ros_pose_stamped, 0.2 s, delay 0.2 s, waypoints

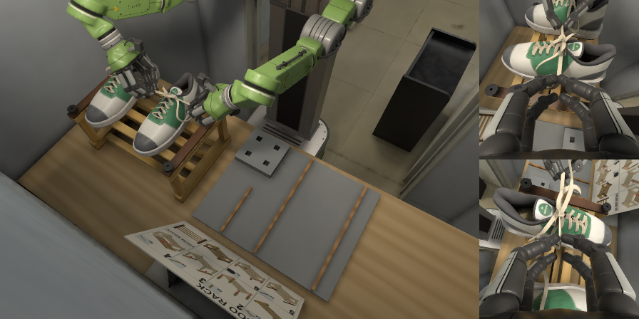R 572 -161 282, 6 57 -82, 96 18 20, 0, tips 19 -6 144, 18 10 144, -18 11 147, -18 -11 147. L 552 -9 275, 12 -73 -67, -99 -15 0, 0, tips 18 4 143, 18 -8 144, -18 -8 147, -18 8 146. Base. Camera 957 436 1024, -39 -30 -87, -55 84 -4
right_pose: {position: {x: 0.5718, y: -0.1610, z: 0.2823}, orientation: {x: -0.586, y: -0.752, z: -0.258, w: 0.159}}
right_gripper: {position: 0.0000}
right_thumb: {thumb_x: 0.0187, thumb_y: -0.0056, thumb_z: 0.1443}
right_index: {index_x: 0.0184, index_y: 0.0101, index_z: 0.1444}
right_middle: {middle_x: -0.0184, middle_y: 0.0115, middle_z: 0.1467}
right_ring: {ring_x: -0.0184, ring_y: -0.0113, ring_z: 0.1466}
left_pose: {position: {x: 0.5516, y: -0.0091, z: 0.2753}, orientation: {x: 0.695, y: -0.595, z: 0.308, w: 0.263}}
left_gripper: {position: 0.0000}
left_thumb: {thumb_x: 0.0184, thumb_y: 0.0035, thumb_z: 0.1434}
left_index: {index_x: 0.0184, index_y: -0.0079, index_z: 0.1437}
left_middle: {middle_x: -0.0184, middle_y: -0.0084, middle_z: 0.1470}
left_ring: {ring_x: -0.0184, ring_y: 0.0080, ring_z: 0.1462}
base: {forward: 0.0000, left: 0.0000, turn_left: 0.000}

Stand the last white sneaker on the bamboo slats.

right_pose: {position: {x: 0.5724, y: -0.1646, z: 0.2826}, orientation: {x: -0.586, y: -0.752, z: -0.257, w: 0.158}}
right_thumb: {thumb_x: 0.0185, thumb_y: 0.0038, thumb_z: 0.1396}
right_index: {index_x: 0.0184, index_y: -0.0039, index_z: 0.1375}
right_middle: {middle_x: -0.0184, middle_y: 0.0115, middle_z: 0.1464}
right_ring: {ring_x: -0.0184, ring_y: -0.0113, ring_z: 0.1464}
left_pose: {position: {x: 0.5515, y: -0.0059, z: 0.2752}, orientation: {x: 0.695, y: -0.594, z: 0.308, w: 0.263}}
left_thumb: {thumb_x: 0.0182, thumb_y: -0.0043, thumb_z: 0.1392}
left_index: {index_x: 0.0184, index_y: 0.0042, index_z: 0.1372}
left_middle: {middle_x: -0.0184, middle_y: -0.0083, middle_z: 0.1470}
left_ring: {ring_x: -0.0184, ring_y: 0.0079, ring_z: 0.1471}
base: {forward: -0.0001, left: -0.0001, turn_left: 0.000}
